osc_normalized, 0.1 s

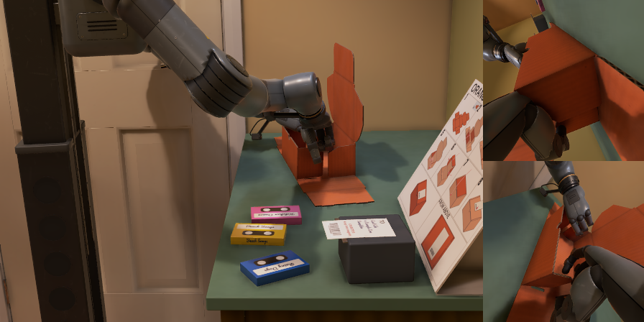R 498 45 49, 20 -5 -98, 27 96 1, 25, tips 17 18 107, 27 75 109, 6 44 78, -13 40 66. L 546 250 68, 95 11 -29, -15 98 -9, 0, tips 15 -37 107, 24 -51 108, 6 -45 64, -14 -43 56. Base. Camera 243 -1475 544, 4 95 -31, 100 -6 -4

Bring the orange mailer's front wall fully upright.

[0.013, -0.002, 0.039, 0.000, 0.000, 0.000, 0.47, 0.000, 0.000, 0.000, 0.000, 0.000, 0.000, 0.000, 0.000, 0.000, 0.000, 0.000, 0.000, 0.000, 0.000, 0.000, 0.000, 0.000, 0.000, 1.00, 0.000, 0.000, 0.000, 0.000, 0.000, 0.000, 0.000, 0.000, 0.000, 0.000, 0.000, 0.000, 0.000, 0.000, 0.000]
